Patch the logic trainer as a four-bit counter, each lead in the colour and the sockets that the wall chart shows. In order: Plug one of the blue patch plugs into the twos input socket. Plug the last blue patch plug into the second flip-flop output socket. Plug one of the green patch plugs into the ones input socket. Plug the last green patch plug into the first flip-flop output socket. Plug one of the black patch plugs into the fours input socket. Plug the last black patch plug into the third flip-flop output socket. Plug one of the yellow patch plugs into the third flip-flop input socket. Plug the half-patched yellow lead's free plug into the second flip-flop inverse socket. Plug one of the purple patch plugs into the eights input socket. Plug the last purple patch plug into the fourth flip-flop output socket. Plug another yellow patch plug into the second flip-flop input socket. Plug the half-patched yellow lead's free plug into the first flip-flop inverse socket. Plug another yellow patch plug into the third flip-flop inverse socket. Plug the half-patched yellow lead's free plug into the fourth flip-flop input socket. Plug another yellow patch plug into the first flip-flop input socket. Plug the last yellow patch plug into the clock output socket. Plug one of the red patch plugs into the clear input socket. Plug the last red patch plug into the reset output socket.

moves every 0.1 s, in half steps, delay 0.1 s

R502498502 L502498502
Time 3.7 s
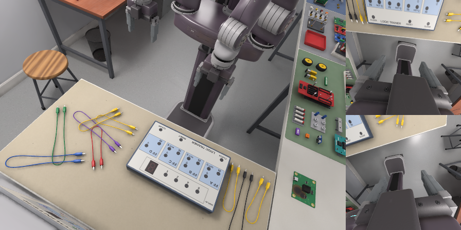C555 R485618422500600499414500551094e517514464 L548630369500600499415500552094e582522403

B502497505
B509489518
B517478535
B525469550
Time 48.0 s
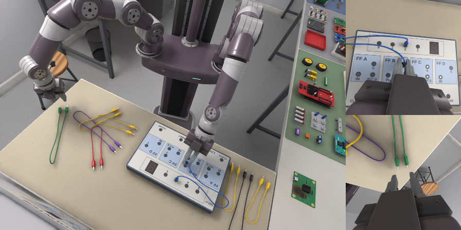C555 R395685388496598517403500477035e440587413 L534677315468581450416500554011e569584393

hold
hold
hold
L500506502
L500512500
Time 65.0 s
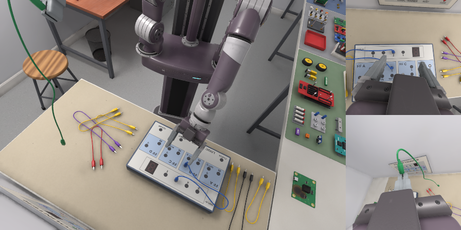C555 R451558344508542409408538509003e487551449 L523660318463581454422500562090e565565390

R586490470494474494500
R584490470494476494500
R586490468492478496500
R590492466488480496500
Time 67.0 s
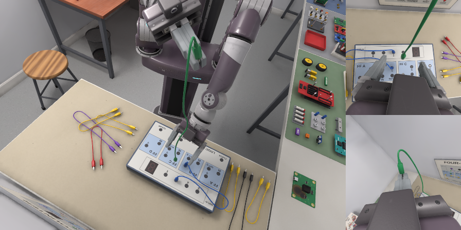C555 R519553317547523415416542465003e491553434 L523660318463581454422500562090e565565390

hold
hold
hold
hold
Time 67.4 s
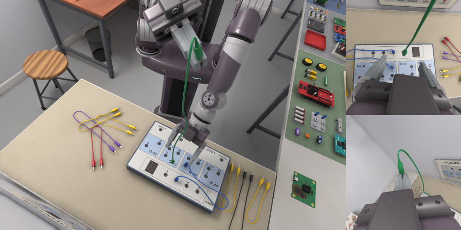C555 R520553317547523415416542465003e491553434 L523660318463581454422500562090e565565390

R498498504
L500498504
hold
hold
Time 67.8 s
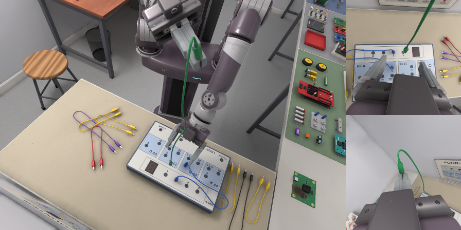C555 R519553317547523415416542465003e491553434 L523659318463581454422500562090e565565391

hold
hold
hold
hold
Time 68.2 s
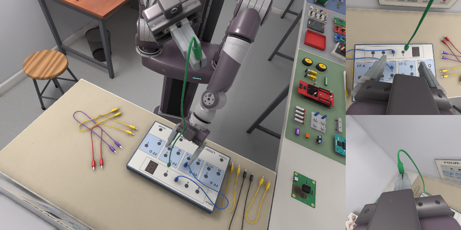C555 R519553317547523415416542465003e491553434 L523659318463581454422500562090e565565391

hold
hold
hold
hold
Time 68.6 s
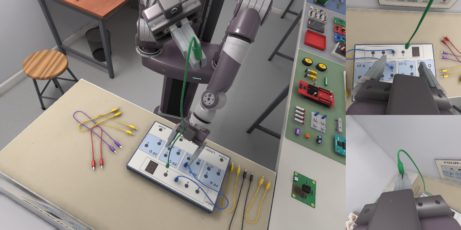C555 R519553317547523415416542465003e491553434 L523659318463581454422500562090e565565391

hold
hold
hold
hold
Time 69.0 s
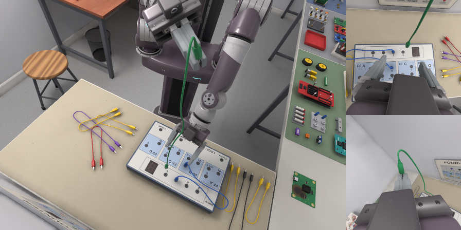C555 R519553317547523415416542465003e491553434 L523659318463581454422500562090e565565391

hold
hold
hold
hold
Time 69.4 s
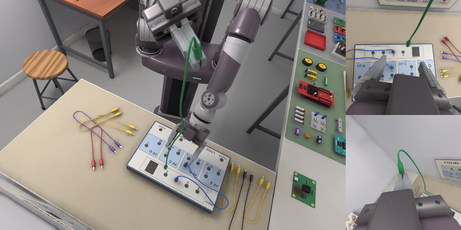C555 R519553317547523415416542465003e491553434 L523659318463581454422500562090e565565391

hold
hold
hold
hold
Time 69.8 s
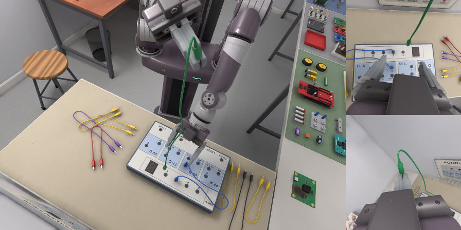C555 R519553317547523415416542465003e491553434 L523659318463581454422500562090e565565391

hold
hold
hold
hold
